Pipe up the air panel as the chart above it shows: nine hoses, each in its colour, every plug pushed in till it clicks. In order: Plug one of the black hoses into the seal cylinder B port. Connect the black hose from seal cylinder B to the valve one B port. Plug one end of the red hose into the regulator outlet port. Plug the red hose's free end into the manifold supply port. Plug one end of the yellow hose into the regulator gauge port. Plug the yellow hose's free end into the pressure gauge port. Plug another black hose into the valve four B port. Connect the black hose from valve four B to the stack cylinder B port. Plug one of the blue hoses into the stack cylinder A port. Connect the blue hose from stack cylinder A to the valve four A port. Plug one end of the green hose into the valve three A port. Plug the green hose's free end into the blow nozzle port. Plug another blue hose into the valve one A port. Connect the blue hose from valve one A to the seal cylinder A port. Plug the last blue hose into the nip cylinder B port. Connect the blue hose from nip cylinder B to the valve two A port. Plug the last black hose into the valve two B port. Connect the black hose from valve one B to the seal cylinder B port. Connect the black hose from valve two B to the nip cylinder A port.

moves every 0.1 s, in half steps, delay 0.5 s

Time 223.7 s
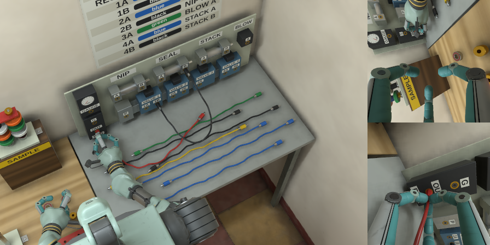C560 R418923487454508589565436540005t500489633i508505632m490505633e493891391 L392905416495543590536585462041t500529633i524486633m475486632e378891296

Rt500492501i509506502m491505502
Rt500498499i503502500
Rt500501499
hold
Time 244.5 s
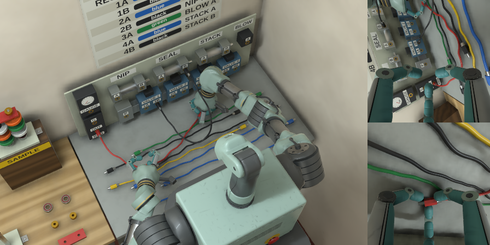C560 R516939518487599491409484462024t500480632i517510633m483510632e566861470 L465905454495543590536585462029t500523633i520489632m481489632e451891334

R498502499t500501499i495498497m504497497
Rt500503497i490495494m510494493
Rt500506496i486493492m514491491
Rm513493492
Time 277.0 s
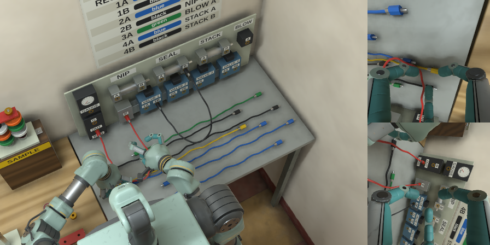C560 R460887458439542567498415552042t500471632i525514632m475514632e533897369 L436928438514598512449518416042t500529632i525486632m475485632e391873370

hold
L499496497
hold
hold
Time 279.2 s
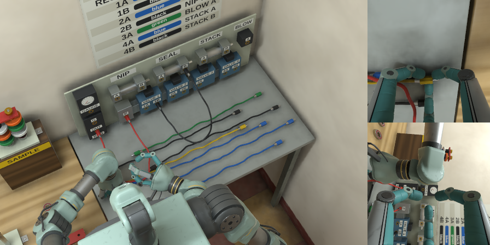C560 R456880435412501547520410540029t500478633i519511633m481511633e564888367 L432940439499600502438501421016t500515633i515493633m485492634e399871376

Li492500496
Li493499497
Li493498497
L499496497
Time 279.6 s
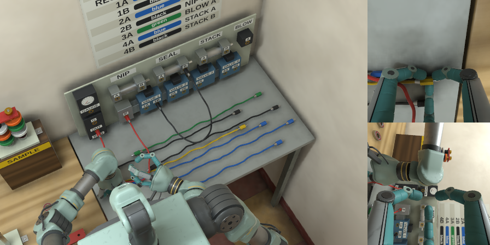C560 R455881435411500546521411539029t500477633i520511633m480511633e565887368 L431940440499600502438501421014t500515630i513496630m485493631e399871377

L500488496t500497498m511506493
L499476493
L501456489
L500440482502500501500m511507492
L505424469507500504500i492498497
L508416455512500506500
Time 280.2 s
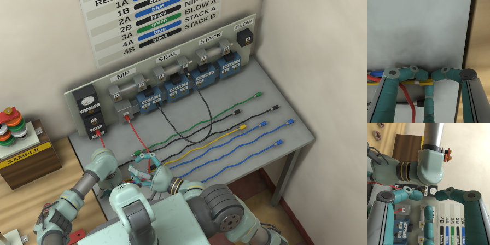C560 R455881435411500546521411539029t500477633i520511633m480511633e565887368 L431940440499600502438501421013t500515630i512497629m485493631e399871377

L515412438521500511500
L517414425527500514500e455506465
L518420426527504514500i492498497
L516428439526512511500
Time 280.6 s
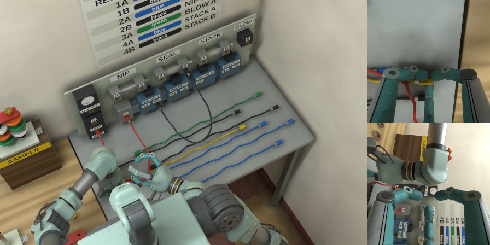C560 R455881435411500546521411539029t500477633i520511633m480511633e565887368 L432937439499600502438501421013t500515630i512497629m485493631e397870377

L509438469519522507500
L501448498512532504500
L494458524504542502500
L490464540500548500500i492497497m512507491
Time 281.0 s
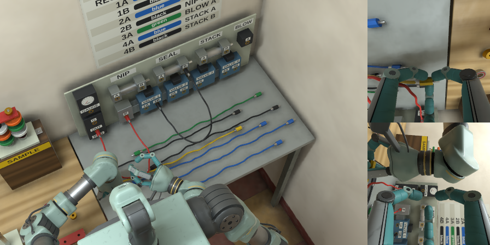C560 R455881435411500546521411539029t500477633i520511633m480511633e565887368 L433922431494599512438505422013t500515629i512496629m485493631e389870372

L488466548498552499500
L487468552497552496500
L488468553497552496500
L488468553499552497500t500498499e495478518
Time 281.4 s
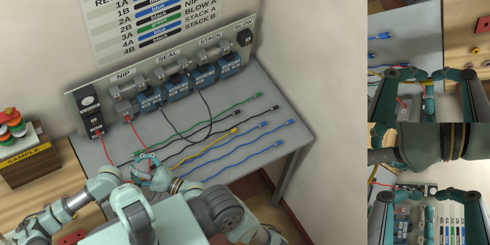C560 R455881435411500546521410539029t500477633i520511633m480511633e565887368 L435912424490596524430511429013t500515629i512496630m485493631e385869370

L488468553499552497500e501478521
L488468553499554497500e502478522
L486468553499554497500
L487468552499552497500
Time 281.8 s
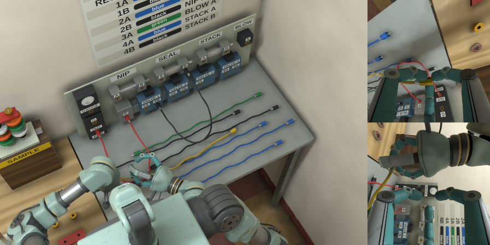C560 R455881435411500546521411539029t500477633i520511633m480511633e565887368 L434907431498597525414511450013t500514629i512496630m485493631e382864373

L487470550499550497500
L490472545499544497500
L493478535499536497500
L494482524501526498500
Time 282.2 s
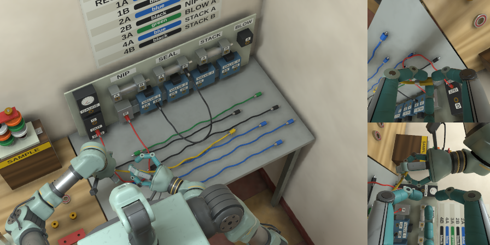C560 R455881435411500546521411539029t500477633i520511633m480511633e565887368 L432902440506597524404512477013t500515629i512496630m485493631e381860376

L495488513500516500500
hold
hold
hold
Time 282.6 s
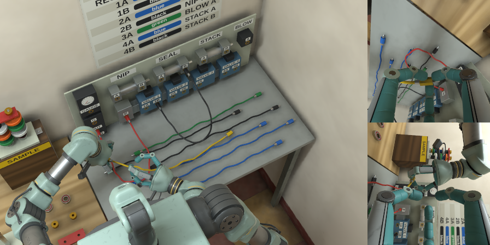C560 R455881435411500546521411539029t500477633i520511633m480511633e565887368 L430898449514597520401513504013t500515629i512496630m485493631e382856381

hold
R492506503498500499500 Li493497498m512507490
R481516510497502501500
R466534523492504503500
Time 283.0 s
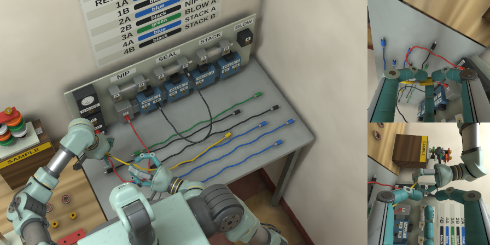C560 R455881435411500546521411539029t500477633i520511633m480511633e565887368 L430896452517597518402514516013t500515629i512496630m485493631e383853383

R451546533491506504500
R438550545489508503500
R432548548492506503500
R429534549493504501500
R432522544
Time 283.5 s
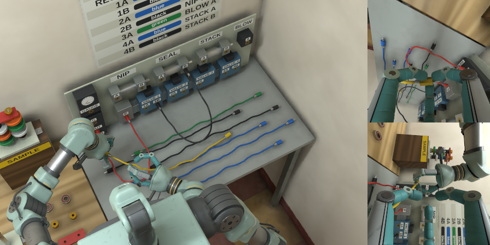C560 R454882436412500547521411540029t500477633i520511633m480511633e564888368 L430896452517597518402514516013t500515629i512495630m485493631e383853383

R441508535
R452502527
R467500516
R479498509
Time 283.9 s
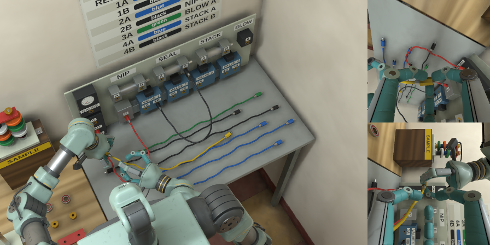C560 R444890443413501550525414544029t500477633i520511633m480511633e554892371 L430896452517597518402514516013t500515629i512495630m485493631e383853383

R489498503
hold
hold
Rt500505500i496498500m504498500 Lt500499500i493496498m513507490
